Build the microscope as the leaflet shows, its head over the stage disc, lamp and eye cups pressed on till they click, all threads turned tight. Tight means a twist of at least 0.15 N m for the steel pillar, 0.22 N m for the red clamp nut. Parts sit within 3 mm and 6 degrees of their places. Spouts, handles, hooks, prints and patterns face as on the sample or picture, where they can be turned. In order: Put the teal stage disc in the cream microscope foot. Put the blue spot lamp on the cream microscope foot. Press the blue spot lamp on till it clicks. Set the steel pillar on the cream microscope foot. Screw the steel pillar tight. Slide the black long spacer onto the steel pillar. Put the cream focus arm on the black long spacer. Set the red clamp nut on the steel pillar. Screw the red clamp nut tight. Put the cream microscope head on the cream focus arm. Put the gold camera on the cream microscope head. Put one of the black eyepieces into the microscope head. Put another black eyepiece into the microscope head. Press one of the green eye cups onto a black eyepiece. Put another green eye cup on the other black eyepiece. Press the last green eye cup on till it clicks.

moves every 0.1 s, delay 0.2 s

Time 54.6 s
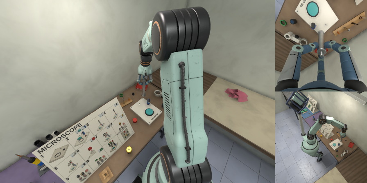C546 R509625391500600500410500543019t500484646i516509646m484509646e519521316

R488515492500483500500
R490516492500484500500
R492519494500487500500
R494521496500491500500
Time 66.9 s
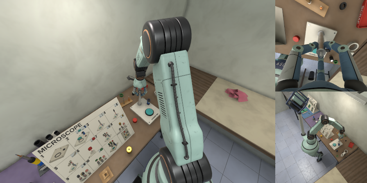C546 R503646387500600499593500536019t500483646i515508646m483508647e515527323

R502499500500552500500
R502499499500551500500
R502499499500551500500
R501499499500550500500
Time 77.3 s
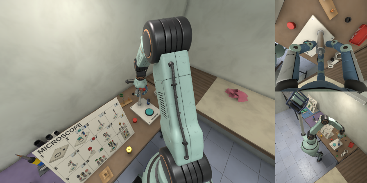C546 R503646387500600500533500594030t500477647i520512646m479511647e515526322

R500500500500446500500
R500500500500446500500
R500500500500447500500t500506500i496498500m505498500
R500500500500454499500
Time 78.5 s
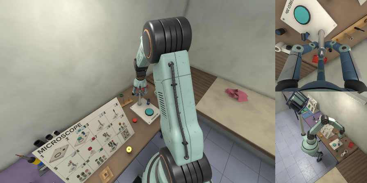C546 R503646387500600499416500555019t500483647i517511647m486508646e515527323

hold
R500500500500502500500t500513494i483489491m515492492
R500500500500512500500t500523487i471482480m527485481
R500499500500524500500t500533477i460477464m537479466
R500499500500536500500i460477464
R499499500500544500500
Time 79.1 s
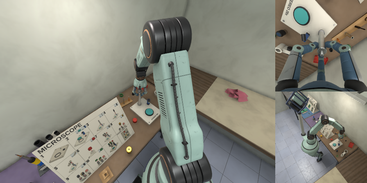C546 R503646387500600499424500565018t500484646i517510647m487508646e515527323

R499499500500547500500t500534475i458476460m538479463
R499499501500548501500t500537471i456474453m541477456
R499499501501548501500t500540466i454472446m544476449
R499499501501549500500t500541464i453472443m545476446
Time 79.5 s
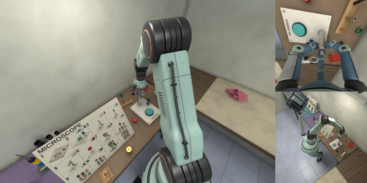C546 R503646386500600499487501599017t500485646i516510646m487507645e515527323

R499499502500548500500
R499498503500549501500t500541465
R500498503500549501500
R500498503500547500500
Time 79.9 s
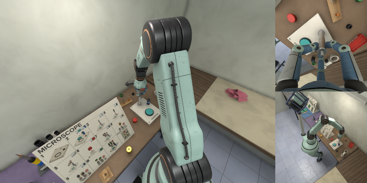C546 R503646386500600499556501583016t500485645i516510646m487507645e515527323

R500498503500540500500
R501498504501532500500
R501498504501525500500
R501498503501520500500
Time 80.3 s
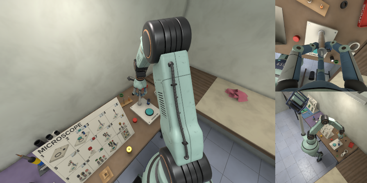C546 R503646386500600499593500537016t500485645i516510646m487506645e515527323

R502498504500518500500
R502498504500517500500
R502498503501517501500
R502498503501517501500
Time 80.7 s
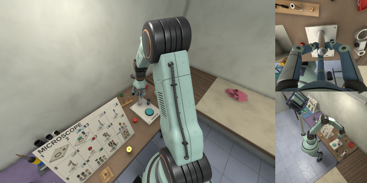C546 R503646386500600499600500510016t500485645i516510646m487506645e515527323

R502498504500518500500
R502498504500518500500
R503498503501517500500
R503498503501516500500
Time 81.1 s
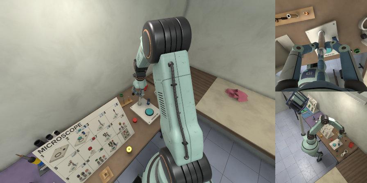C546 R503646386500600499599500487016t500485645i516510646m487507645e515527323

R503498504501513500500t501541465m544476447
R503498504500509500500
R503498504500507500500
R504498504501506500500
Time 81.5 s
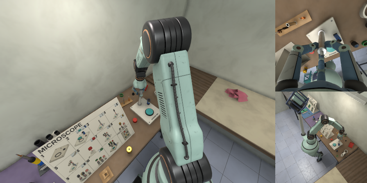C546 R503646386500600499594500466017t500485645i519508646m489508645e515527323

R504498504501506500500
R504498505500506500500t501541465i450476443m542474448
R504498505500506500500
R504498504501506500500
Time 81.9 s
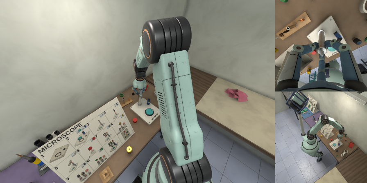C546 R503646386500600499591500459017t500485645i519507646m490509645e515527323

R504498504501506500500t501541465i449477442m541472448
R504498504501506500500t501541466
R504498504500506500500t502541466i448478442m540471449
R504498504500507500500t502541466
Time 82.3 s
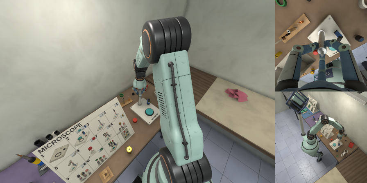C546 R502646386500600500587500450017t500485645i520506646m491510645e515526323

R505498504501509500500t502541466i448479442
R505498504501511500500t502541466
R505498504500509500500t502541466i448480442m539469449
R505498504500507500500t502541466
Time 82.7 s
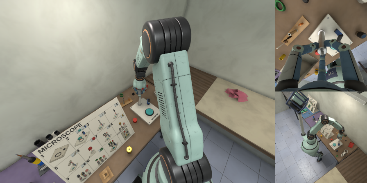C546 R503646386500600500581500442017t500485645i520506646m491511645e515527323

R505498503501505500500t502541466i447480442
R505498503501505500500t502541466i447481442
R505498503500505500500t502541465m539468448
R501500500500499500500t503541466i447482441
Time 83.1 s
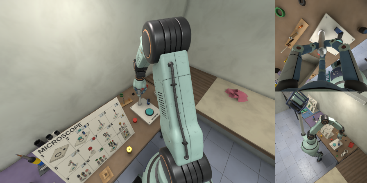C546 R502646386500600500576500435017t500485645i520505646m491511645e515526323

Rt503540466m538467448
Rt503540466i446482442
Rt503540466
Rt503540466i446483442
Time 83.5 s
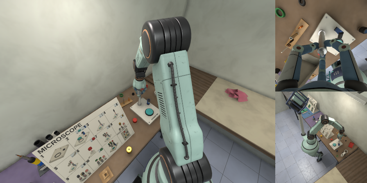C546 R502647386500600500576500435017t500485645i520506646m491511645e515526322

Rt502529481i453484460m532473467
Rt500508497i487496495m508492495
Rt500499500i501501500m499500500
Rt500497500i502502500m497501500
Rt500494499i504504500m492504500
Rt500490500i505508500m488503500
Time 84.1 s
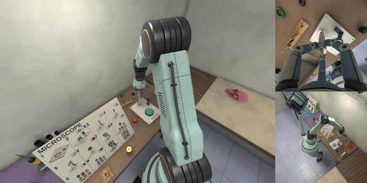C546 R502646386500600500576500435023t500481646i522507646m488513645e515526322

R501498500t500490500i503506500m489502501
R500489500t500495501i500504500m493500501
R499478500t500493501i504504501m492503501
R497466498502498500500i504504500
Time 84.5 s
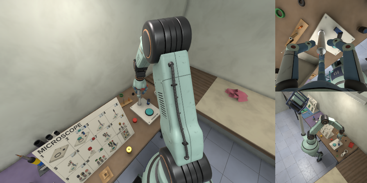C546 R502645386500600500576500435040t500472646i525513646m477515646e515526321

R493459496504495501500t500495500i504503500m495502500
R489461493507491502500
R487467491510488502500
R485472489512487501500
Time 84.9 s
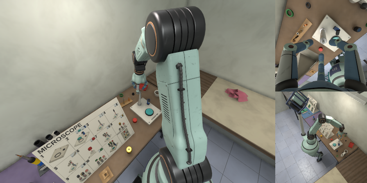C546 R499627384498600508582506443051t500466646i529517647m471517646e517519310

R483473489513486501500
R483473489512486502500
R483472489512486502500
R481472489512486502500
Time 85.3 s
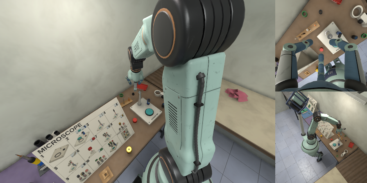C546 R492617381493597524590516460052t500466646i529517647m471517646e519512295

R481474488512486502500
R480476488512486502500
R480479488512486501500
R480483488513486501500
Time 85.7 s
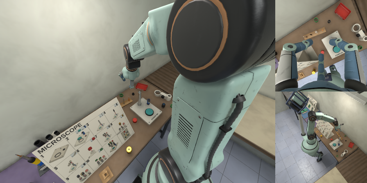C546 R484606376484591539596524484052t500466646i530517647m471517646e523509281

R479486487513486502500
R478488487512486502500
R477491486511486501500
R474494485509485499500
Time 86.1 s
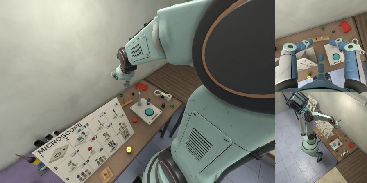C546 R474599371473582551596526509052t500466646i530517647m471517646e528507272

R472497485508483498500
R470499484507483498500
R469500483506483497500
R467500482506482496500
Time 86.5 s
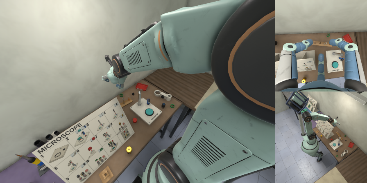C546 R461597364462576553591520538052t500466646i530517647m471517646e530507270

R466500482505482496500
R465500481504482496500
R463500479504483496500
R462500479505483496500
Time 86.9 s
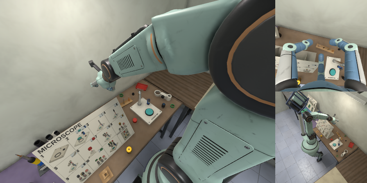C546 R446597356453575547578510562052t500466646i530517647m471517646e529507273

R462501479505482496500
R464501480505482496500
R466502481506482496500
R467504482506483496500
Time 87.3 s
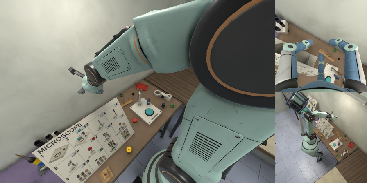C546 R430597348447575540560500580052t500466646i530517647m471517646e524508277

R468507482506483496500
R467510482506483495500
R466513481506483495500
R465515481505483494500
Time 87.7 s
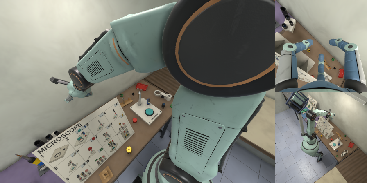C546 R418600341444575534540489591052t500466646i530517647m471517646e517510281

R464517481505483494500
R463520480505484494500
R462523479505484493500
R462525479505483493500
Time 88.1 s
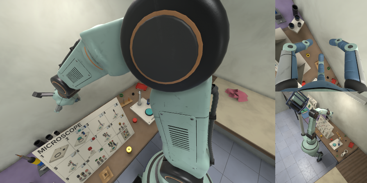C546 R400609332444579525512478597052t500466646i530517647m471517646e505513286

R462527479505483492500
R462529480505484491500
R463529481504485491500
R466527482504486490500
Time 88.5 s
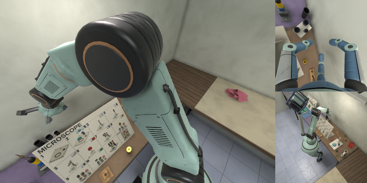C546 R386619324449584518488472595052t500466646i530517647m471517646e488522289

R469525483504487489500
R470524484504487488500
R470524484504487487500
R469525483504487487500
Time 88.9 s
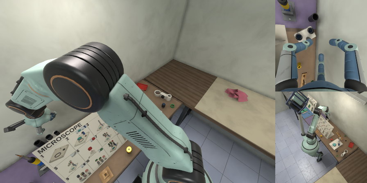C546 R372631317461591514464471589052t500466646i530517647m471517646e471534290

R468525483504487487500
R468525483504488488500
R471526485504490489500
R478528489503493492500
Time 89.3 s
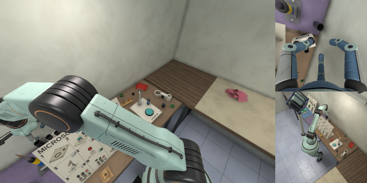C546 R359642310477597513443476578052t500466646i530517647m471517646e454554287

R486527493502496495500
R494520497
R498514499
hold
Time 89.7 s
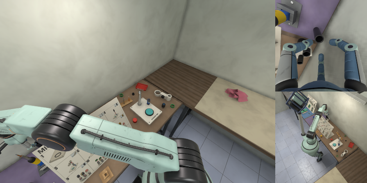C546 R353653307486598515435479573052t500466646i530517647m471517646e445572285

R500502501500500500500
hold
hold
hold
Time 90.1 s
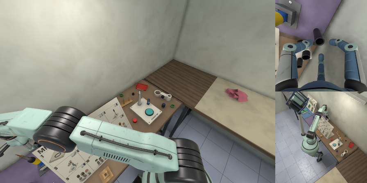C546 R352655307486598515435479573052t500466646i530517647m471517646e445573285

R499506499
R499512498t500504500i496498500m504498500
R499517499t500503499i495497499m504497499
R500519500t500504500i497498500m503498500
R500517500t500504499i495497498m505497498
